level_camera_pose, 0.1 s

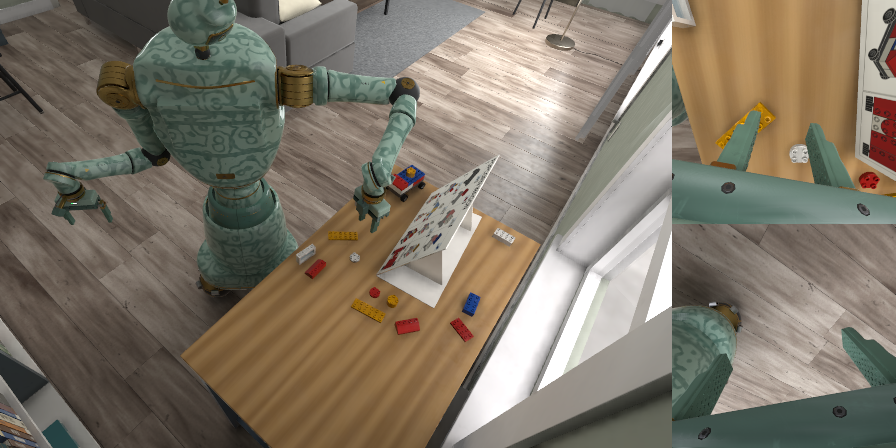R -778 1060 844, 0 100 -1, -99 -1 -14, 110. L 152 919 757, 1 100 1, 59 1 -81, 46. Base. Camera 1741, 4 78 63, 100 -6 0
R305765461500600499401499486110 L538730439501600501559501419046 B500500500

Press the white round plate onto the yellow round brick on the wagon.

L531732427501600500557499418046
